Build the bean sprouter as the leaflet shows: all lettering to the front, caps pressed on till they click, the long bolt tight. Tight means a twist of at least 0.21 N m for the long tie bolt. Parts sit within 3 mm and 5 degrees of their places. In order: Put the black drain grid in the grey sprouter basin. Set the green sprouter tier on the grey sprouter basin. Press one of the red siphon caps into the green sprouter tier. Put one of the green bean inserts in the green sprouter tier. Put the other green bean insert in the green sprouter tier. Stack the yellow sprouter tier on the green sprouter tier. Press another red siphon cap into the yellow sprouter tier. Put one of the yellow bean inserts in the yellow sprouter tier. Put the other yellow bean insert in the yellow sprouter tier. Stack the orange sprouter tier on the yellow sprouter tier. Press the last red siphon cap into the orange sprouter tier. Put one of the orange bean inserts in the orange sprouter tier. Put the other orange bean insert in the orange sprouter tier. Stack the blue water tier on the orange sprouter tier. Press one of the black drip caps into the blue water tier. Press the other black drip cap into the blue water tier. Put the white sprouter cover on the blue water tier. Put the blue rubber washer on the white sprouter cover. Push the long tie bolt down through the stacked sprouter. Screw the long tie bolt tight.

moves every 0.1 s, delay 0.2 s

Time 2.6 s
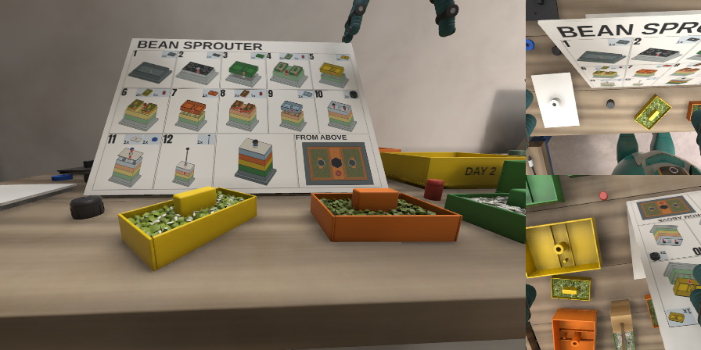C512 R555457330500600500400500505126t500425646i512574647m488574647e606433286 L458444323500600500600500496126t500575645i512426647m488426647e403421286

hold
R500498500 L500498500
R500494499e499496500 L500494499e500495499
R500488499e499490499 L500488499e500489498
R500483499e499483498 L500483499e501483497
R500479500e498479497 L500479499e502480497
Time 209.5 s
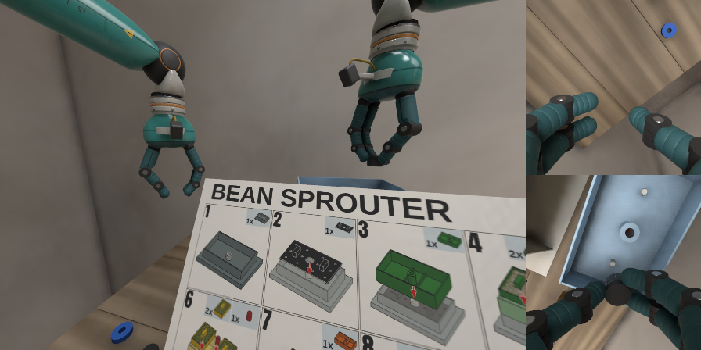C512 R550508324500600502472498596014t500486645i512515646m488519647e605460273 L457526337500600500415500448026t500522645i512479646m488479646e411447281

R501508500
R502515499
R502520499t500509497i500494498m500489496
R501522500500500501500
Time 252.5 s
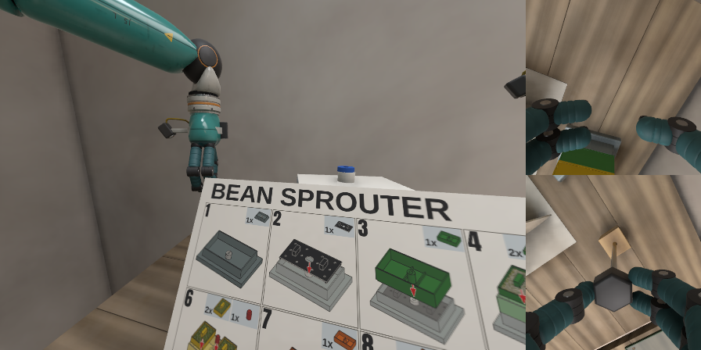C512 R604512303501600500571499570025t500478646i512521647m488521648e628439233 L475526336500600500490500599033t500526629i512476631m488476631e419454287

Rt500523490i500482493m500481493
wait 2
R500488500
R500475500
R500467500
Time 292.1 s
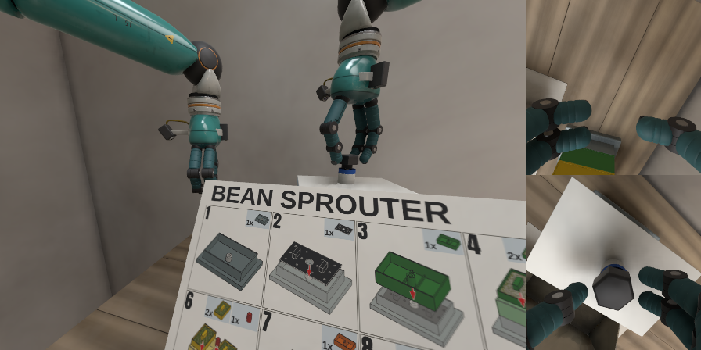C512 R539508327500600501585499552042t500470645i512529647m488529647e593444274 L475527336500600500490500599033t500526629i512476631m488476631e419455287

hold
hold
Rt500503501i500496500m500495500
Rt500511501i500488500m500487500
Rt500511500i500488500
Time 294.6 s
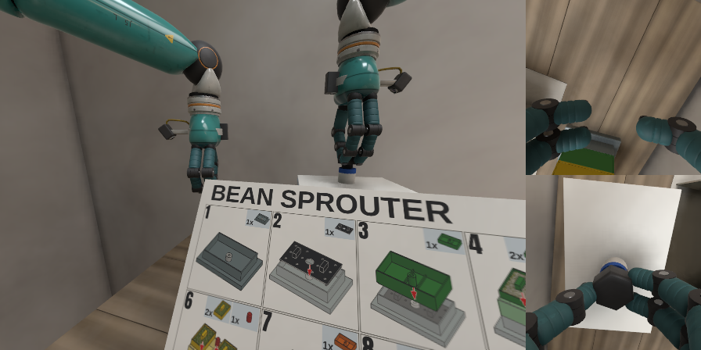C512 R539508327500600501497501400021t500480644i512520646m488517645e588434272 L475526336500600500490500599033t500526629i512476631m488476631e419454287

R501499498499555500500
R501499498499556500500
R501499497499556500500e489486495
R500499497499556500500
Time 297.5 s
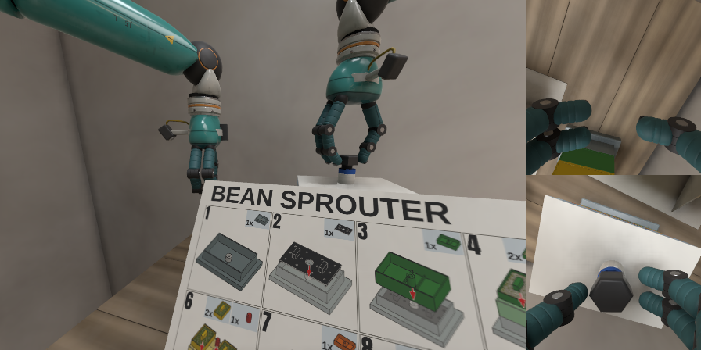C512 R539508327500600501405501470042t500470645i512529646m488529646e582427269 L475527336500600500490500599033t500526629i512476631m488476631e419455287

R501500500500444500500
R500500500500444500500
R499499501500443500500
R500500501500444500500e505508502
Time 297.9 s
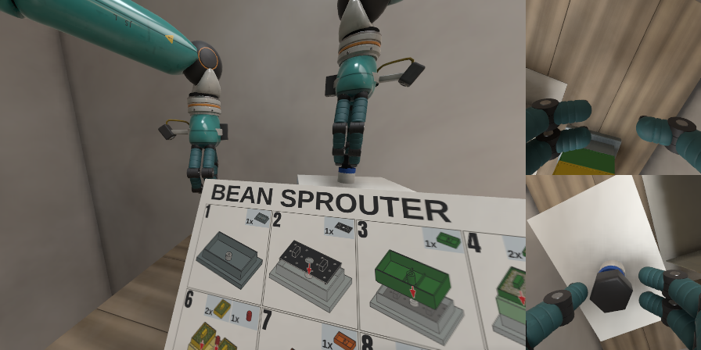C512 R539508327500600501458501409042t500470645i512529646m488529646e586431271 L475526336500600500490500599033t500526629i512476631m488476631e419454287

R501500500500444500500
R500500500500444500500
R500501500500444500500
R500500500500444500500
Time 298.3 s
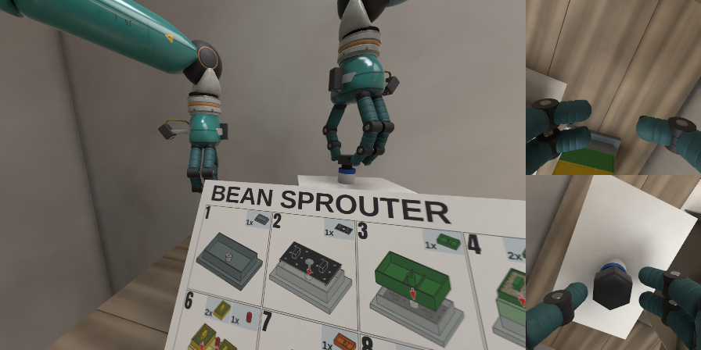C512 R539508327500600501539500408042t500470645i512529646m488529646e589436272 L475526336500600500490500599033t500526629i512476631m488476631e419454287

R500500500500443500500e504506501
R500500500500444500500
R500500500501444500500
R500500500500445500500
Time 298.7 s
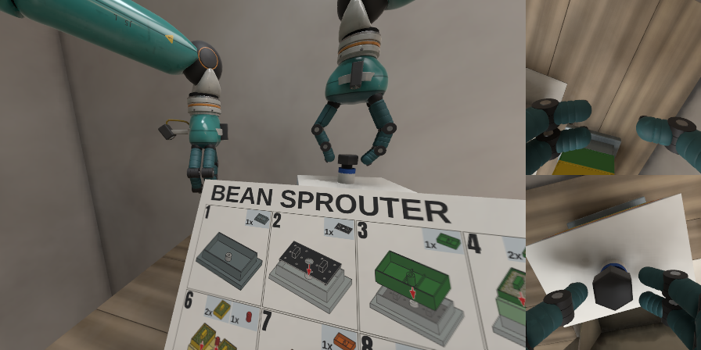C512 R539508327500600500595500468042t500470645i512529646m488529646e591440273 L475526336500600500490500599033t500526629i512476631m488476631e419454287

R501500500500451500500
R500500500500460500500
R500500500500472500500e500501500
R499500500500482500500
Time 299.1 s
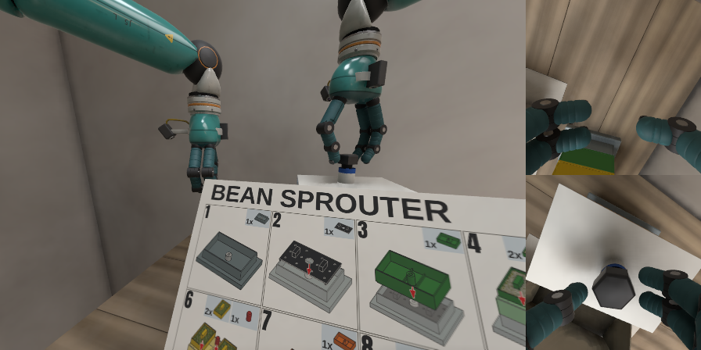C512 R539508327500600501591500542042t500470645i512529646m488529646e593443274 L475526336500600500490500599033t500526629i512476631m488476631e419454287

R499499500500491500500
hold
hold
Rt500503500i500496500m500497500
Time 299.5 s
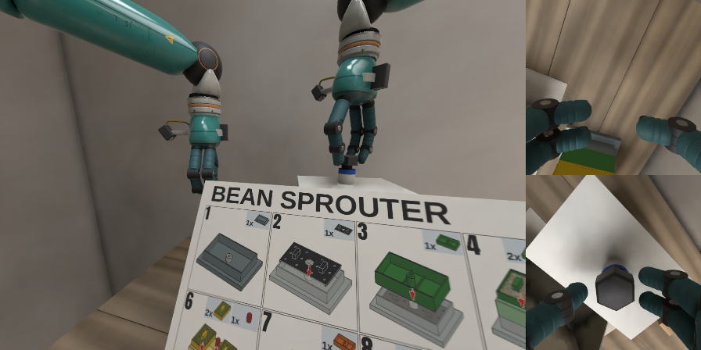C512 R539508327500600500579500562042t500470645i512529646m488529646e593444274 L475527336500600500490500599033t500526629i512476631m488476631e419455287

Rt500511500i500488500m500489500
Rm500489500
Rt500510500i500494500m500490500
Rt500502499i500497498m500498499
Rt500512494i500489495m500492496
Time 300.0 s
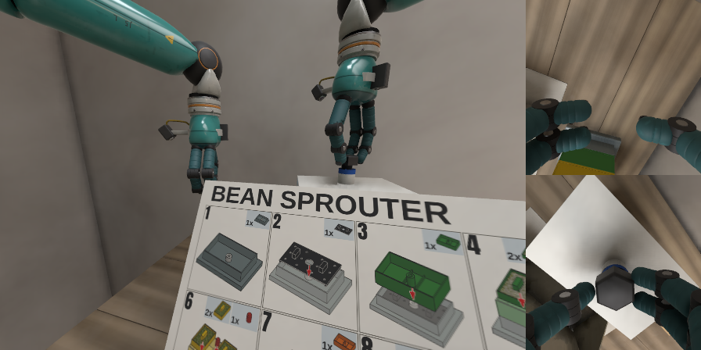C512 R539508327500600501579500561027t500478645i512522647m488522646e593444274 L475527336500600500490500599033t500526629i512476631m488476631e419455287

Rt500521490i500481493m500484493
Rt500522490i500481493m500483493
Rt500524489i500478492m500481493
hold
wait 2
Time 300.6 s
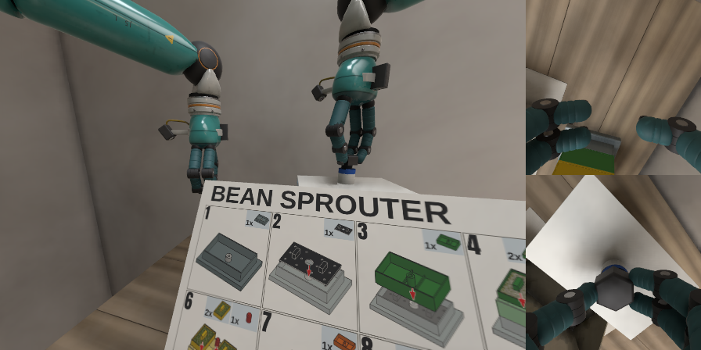C512 R539508327500600501579500561023t500480644i512521646m488520645e592444274 L475527336500600500490500599033t500526629i512476631m488476631e419455287

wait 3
R500499500500508500500
R500499500500518500500
R500499500500534500500
R500499500500548500500t500521491i500480493m500485495
R500499500500555500500t500516494i500485495m500489497e497490497
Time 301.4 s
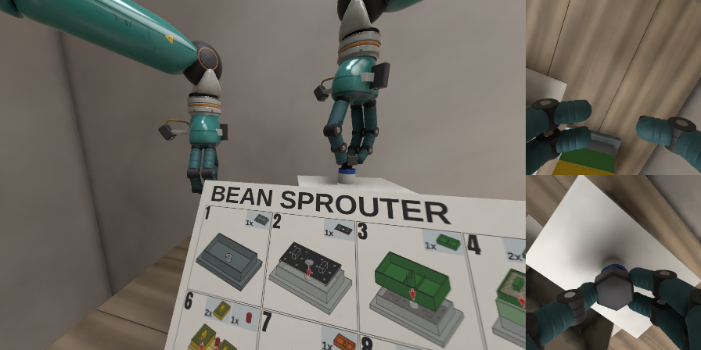C512 R539508327500600501586500551022t500480644i512520646m488519645e592444274 L475527336500600500490500599033t500526629i512476631m488476631e419455287

R500499500500556500500
R500499500500557500500t500519492i500483494m500487496
R500500500500557500500t500518493i500484495m500488496
R501500500500556500500t500519492i500483494e496489496
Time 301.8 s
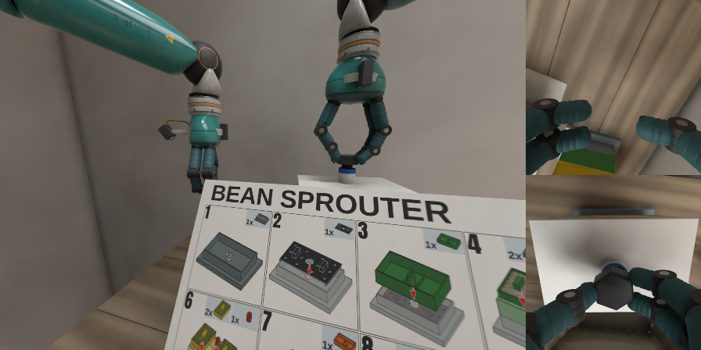C512 R539508327500600501597500477022t500480644i512520646m488518646e591441274 L475526336500600500490500599033t500526629i512476631m488476631e419455287

R501500499500556500500t500522490i500481493m500487495
R501500499500557500500t500525488i500479492m500485494
R501500499500554500500
R501500499500541500500
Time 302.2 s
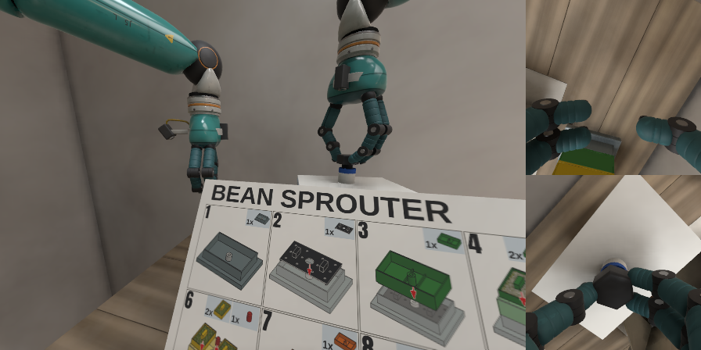C512 R539508327500600501549501413021t500480644i512520646m488517645e589437272 L475526336500600500490500599033t500526629i512476631m488476631e419454287

R501500498500528500500
R501500498500522500500
R501500498500520500500e495494499
R501500498499520500500
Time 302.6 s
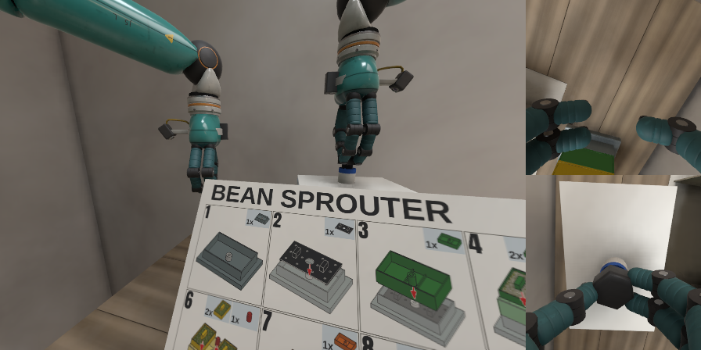C512 R539508327500600501488501401021t500480644i512519646m488517645e588434272 L475526336500600500490500599033t500526629i512476631m488476631e419454287

R501500498499520500500
R501500498500519500500
R501500498500519500500
R501500497500520500500
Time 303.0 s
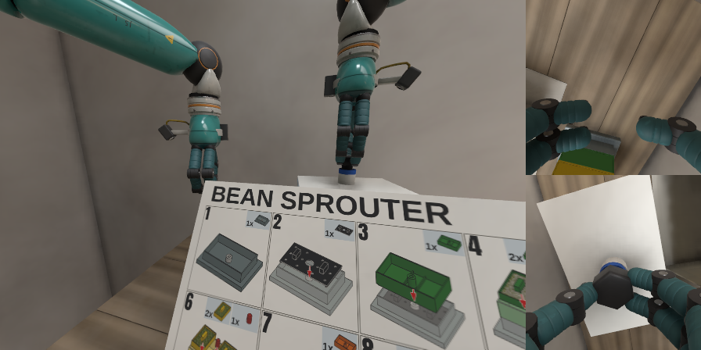C512 R539508327500600501459501409021t500480644i512519646m488517645e586433271 L475527336500600500490500599033t500526629i512476631m488476631e419455286

R500500497500520500500
R500500497499520500500
R500500497499520500500
R500500497499520500500
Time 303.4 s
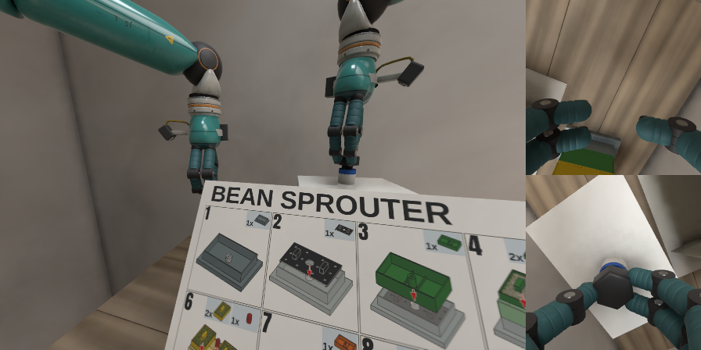C512 R539508328500600502435501424021t500480644i512519646m488516645e586431270 L475527336500600500490500599033t500526629i512476631m488476631e419455286

R500500497499519499500
R500500497500515499500m500487495
R500500497500510500500
R500500497499507500500
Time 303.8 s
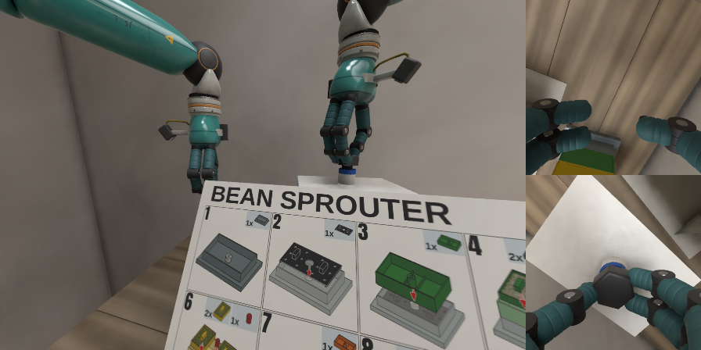C512 R539508328500600501416501446020t500480644i512519646m488516645e584430270 L475527336500600500490500599033t500526629i512476631m488476631e419455286

R500500497499507500500
R500500497500507500500
R500500497500506500500
R500500497499506500500
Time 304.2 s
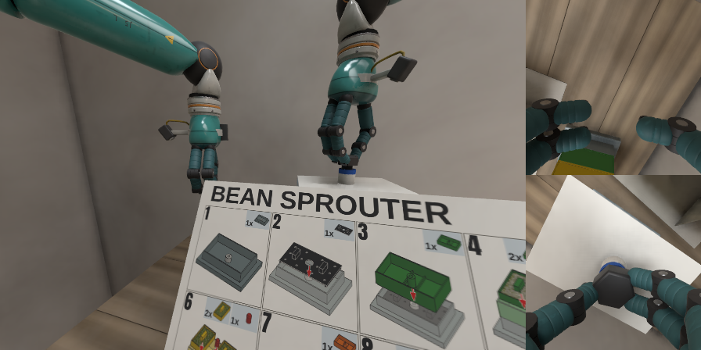C512 R539508328500600501410500457020t500480644i512519646m488516645e584429270 L475527336500600500490500599033t500526629i512476631m488476631e419455286

R500500497499507500500e496496499
R499500497500507500500
R499500496500507499500
R499500496499507499500
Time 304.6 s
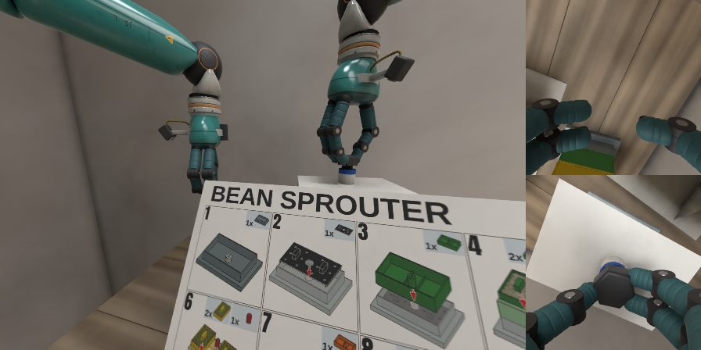C512 R539508328500600501407500464020t500480644i512519646m488516645e583429270 L475527336500600500490500599033t500526629i512476631m488476631e419455286

R499500497499507500500
R500500497500507500500m500489496
R500500497500507500500
R499500497499507500500
